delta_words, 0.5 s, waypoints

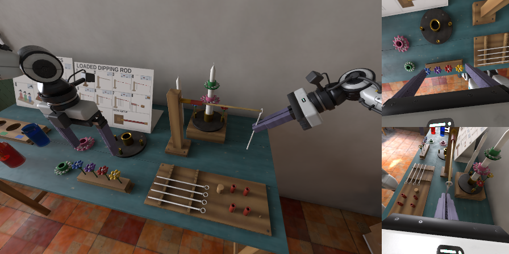R 228 370 394, -69 71 16, 23 0 97, 3. L -303 383 318, 0 100 0, 98 0 -22, 128. Base. Camera 553, 0 68 73, 100 0 0

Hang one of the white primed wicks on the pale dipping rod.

R left 27 down 1 away 7 tipaway 0 open 29 L right 0 B500500500
